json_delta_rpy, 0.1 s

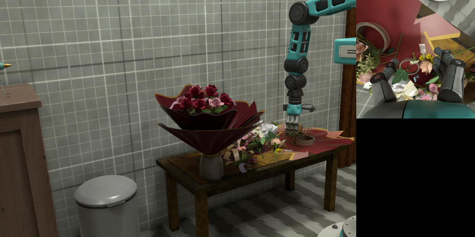R 437 40 108, 0 0 -100, -51 86 0, 69, tips 0 -42 122, 19 41 123, 0 41 123, -19 41 124. Camera -714 1235 604, 86 -43 -25, -46 -89 -6

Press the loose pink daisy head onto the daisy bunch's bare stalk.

{"arm": {"position": {"x": 9.4, "y": 16.6, "z": -1.7}, "rotation": {"roll": -0.1, "pitch": 0.0, "yaw": 2.9}, "grip": 0.66}}
